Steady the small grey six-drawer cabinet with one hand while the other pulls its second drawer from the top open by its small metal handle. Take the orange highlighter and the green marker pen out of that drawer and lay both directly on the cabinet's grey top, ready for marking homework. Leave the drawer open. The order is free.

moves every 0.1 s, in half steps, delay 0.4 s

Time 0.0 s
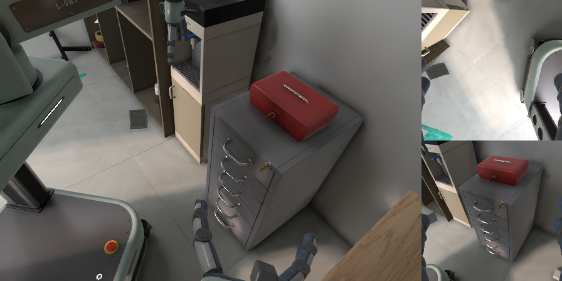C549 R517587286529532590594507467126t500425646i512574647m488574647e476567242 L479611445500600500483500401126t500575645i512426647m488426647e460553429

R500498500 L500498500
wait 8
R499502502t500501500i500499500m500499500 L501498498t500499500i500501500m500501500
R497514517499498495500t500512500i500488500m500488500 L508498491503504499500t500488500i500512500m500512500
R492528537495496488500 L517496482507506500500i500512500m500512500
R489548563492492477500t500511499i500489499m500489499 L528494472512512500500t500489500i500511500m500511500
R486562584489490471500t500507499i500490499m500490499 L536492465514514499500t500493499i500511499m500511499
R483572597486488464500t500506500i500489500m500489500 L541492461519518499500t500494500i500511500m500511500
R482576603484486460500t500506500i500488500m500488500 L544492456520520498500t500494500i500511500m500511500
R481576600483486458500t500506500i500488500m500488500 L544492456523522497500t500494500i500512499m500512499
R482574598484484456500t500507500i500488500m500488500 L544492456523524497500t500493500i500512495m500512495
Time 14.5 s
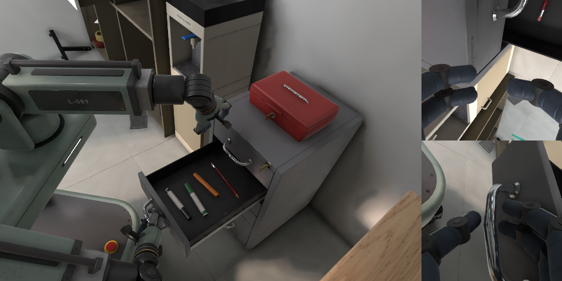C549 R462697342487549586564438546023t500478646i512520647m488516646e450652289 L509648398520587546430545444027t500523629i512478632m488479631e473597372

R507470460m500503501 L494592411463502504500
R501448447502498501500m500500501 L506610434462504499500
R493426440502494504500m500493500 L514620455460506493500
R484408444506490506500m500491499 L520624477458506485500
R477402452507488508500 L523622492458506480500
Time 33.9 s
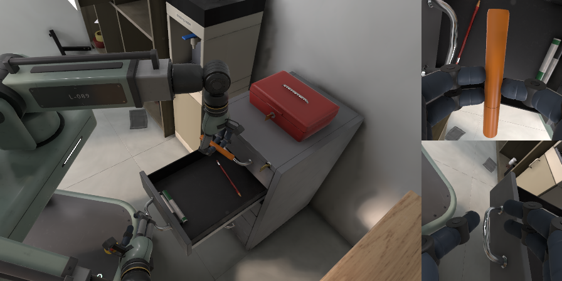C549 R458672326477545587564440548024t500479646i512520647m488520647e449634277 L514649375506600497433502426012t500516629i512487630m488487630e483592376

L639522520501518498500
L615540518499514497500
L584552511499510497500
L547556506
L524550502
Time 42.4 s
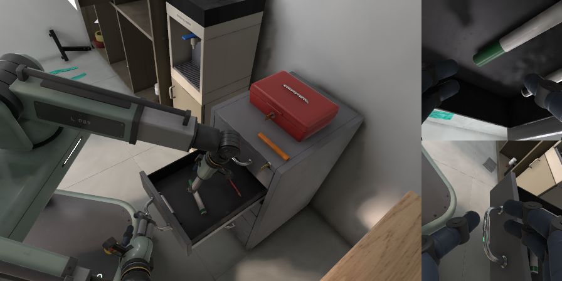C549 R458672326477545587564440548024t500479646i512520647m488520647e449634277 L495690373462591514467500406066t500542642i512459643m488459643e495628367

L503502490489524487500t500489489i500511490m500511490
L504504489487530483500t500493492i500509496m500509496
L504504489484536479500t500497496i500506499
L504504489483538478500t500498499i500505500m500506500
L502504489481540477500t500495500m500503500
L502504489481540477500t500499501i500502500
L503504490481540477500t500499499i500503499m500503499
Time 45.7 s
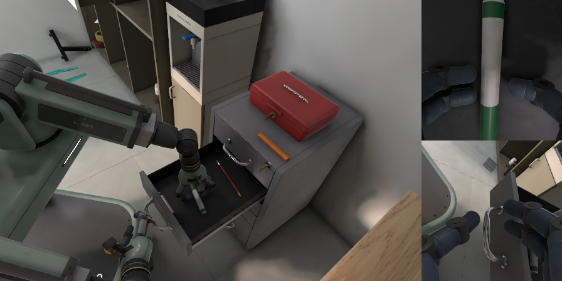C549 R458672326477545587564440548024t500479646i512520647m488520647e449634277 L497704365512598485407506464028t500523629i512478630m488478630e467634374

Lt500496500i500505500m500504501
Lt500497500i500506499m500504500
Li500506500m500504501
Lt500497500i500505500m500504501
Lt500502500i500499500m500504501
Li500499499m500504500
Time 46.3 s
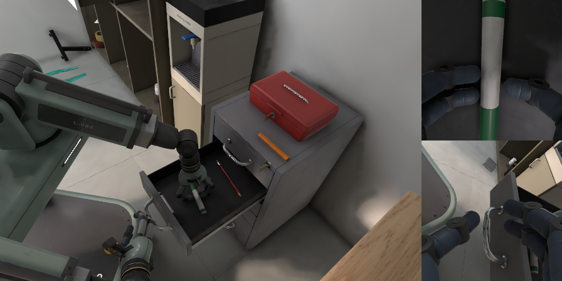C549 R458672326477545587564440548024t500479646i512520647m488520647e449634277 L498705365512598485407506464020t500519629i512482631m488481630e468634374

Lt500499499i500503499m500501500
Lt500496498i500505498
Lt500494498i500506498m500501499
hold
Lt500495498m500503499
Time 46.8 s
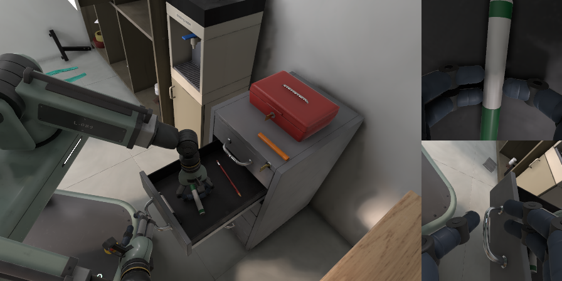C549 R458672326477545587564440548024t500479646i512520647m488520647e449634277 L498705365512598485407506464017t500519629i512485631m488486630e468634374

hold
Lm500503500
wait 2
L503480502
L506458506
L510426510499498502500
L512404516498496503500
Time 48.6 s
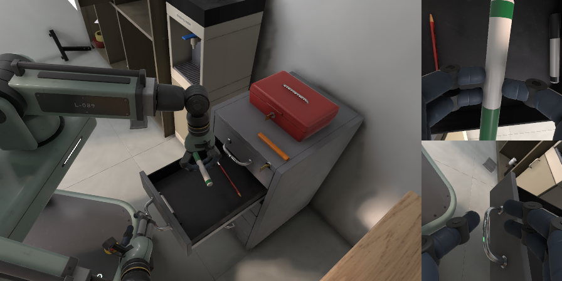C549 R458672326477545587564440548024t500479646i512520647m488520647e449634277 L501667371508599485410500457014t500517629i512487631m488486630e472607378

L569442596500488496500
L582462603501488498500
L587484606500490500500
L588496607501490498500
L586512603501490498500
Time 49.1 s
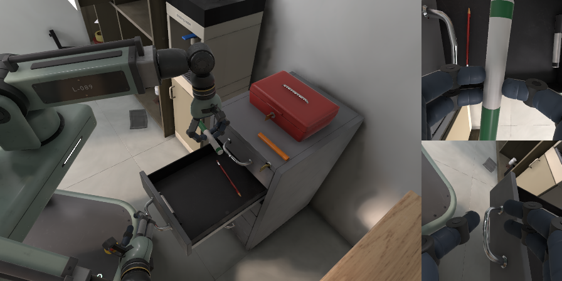C549 R458672326477545587564440548024t500479646i512520647m488520647e449634277 L508646383514598486413505450014t500517629i512487631m488486630e474590386

L578528596501490498500
L561544574
L543552553
L523552527
L511544513
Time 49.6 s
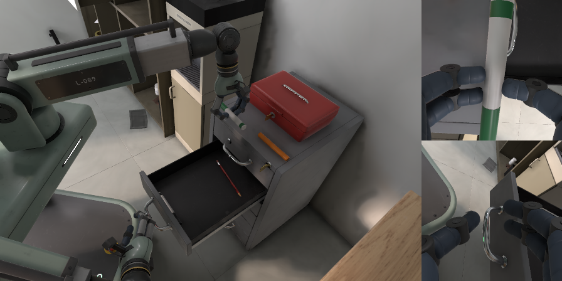C549 R458672326477545587564440548024t500479646i512520647m488520647e449634277 L525643404515598487417505444014t500517629i512487631m488486630e490586403

L502530504t500496499i500505497m500503498
hold
L500504500
hold
hold
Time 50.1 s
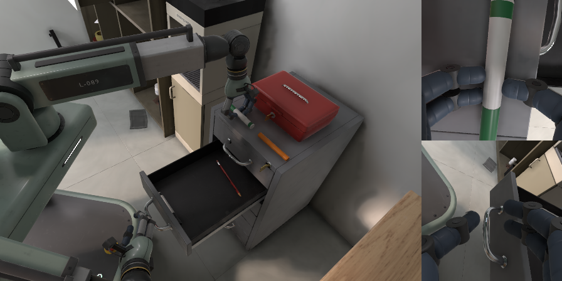C549 R458672326477545587564440548024t500479646i512520647m488520647e449634277 L532653412515598487418505442014t500517629i512487631m488486630e499594412

Lt500498499i500503499m500501499
Lt500500499i500501500m500500501
Lt500502500i500498500m500498500
Lt500504500i500496500m500496500
Lt500510500i500487500m500489500
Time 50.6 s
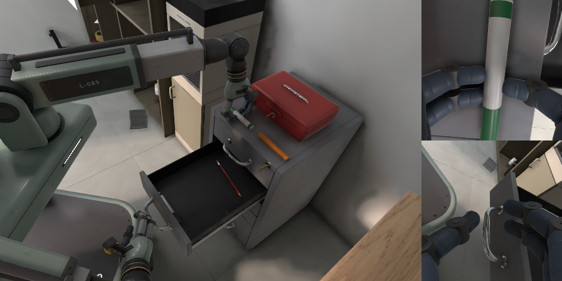C549 R458672326477545587564440548024t500479646i512520647m488520647e449634277 L532654413516598488419506442014t500517629i512487630m488486630e499595412

Lt500516501i500483500m500485501
Lt500514501i500486500
Lt500512501
hold
L500500500500498500500t500506502
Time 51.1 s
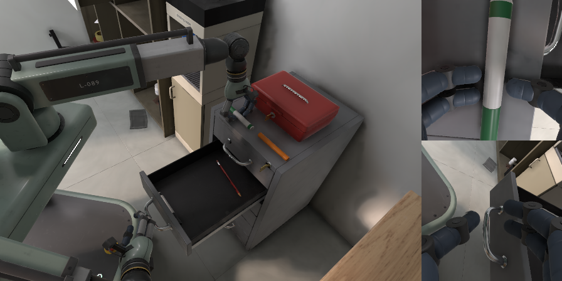C549 R458672326477545587564440548024t500479646i512520647m488520647e449634277 L532654413516598488419506442027t500524629i512480631m488479630e499595412

L499492497t500504501
L498476496t500502501
L491450492t500500501
L484424488t500495500
L473402480t500494499
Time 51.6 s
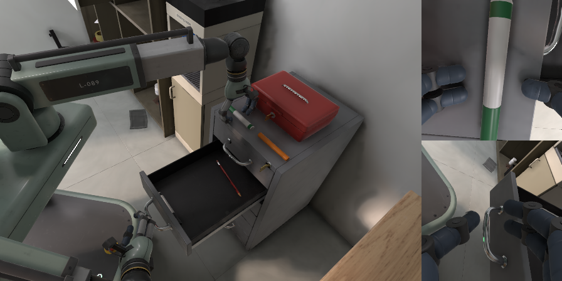C549 R458672326477545587564440548024t500479646i512520647m488520647e449634277 L532654413516598488419506442050t500537629i512469631m488470631e499595412

L461388471
L451382465
L446386462
L448398463
L455418467
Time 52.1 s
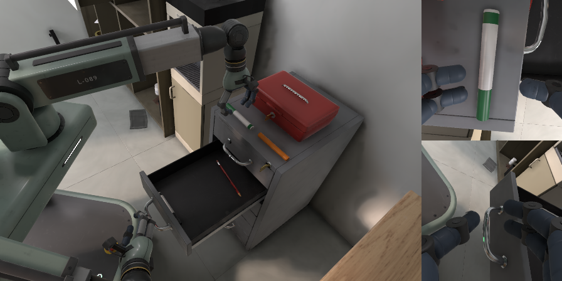C549 R458672326477545587564440548024t500479646i512520647m488520647e449634277 L529642410516598488419506442048t500534630i512469631m488470631e497587410

L467442474
L481466485
hold
hold
hold
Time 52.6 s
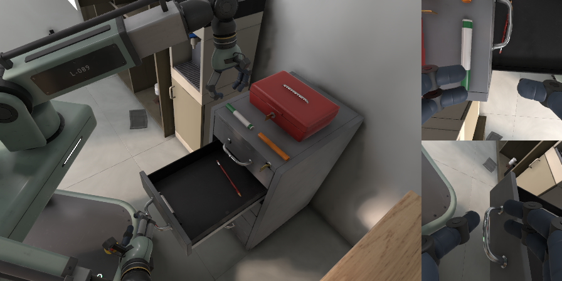C549 R458672326477545587564440548024t500479646i512520647m488520647e449634277 L519622404516598488419506442046t500533629i512469631m488470631e487570404

hold
hold
hold
hold
hold
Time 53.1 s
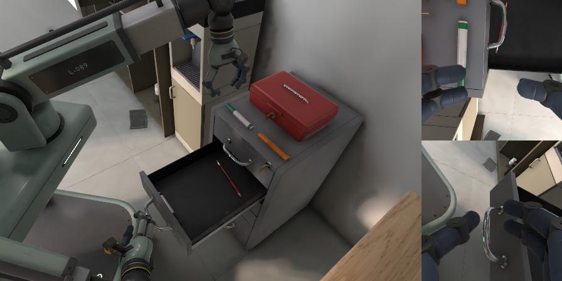C549 R458672326477545587564440548024t500479646i512520647m488520647e449634277 L518619402516598488419506442046t500533629i512469631m488470631e485567403

hold
hold
hold
hold
hold
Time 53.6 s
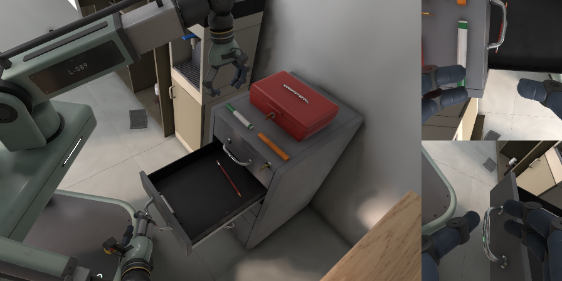C549 R458672326477545587564440548024t500479646i512520647m488520647e449634277 L518619402516598488419506442046t500533629i512469631m488470631e485567403

done
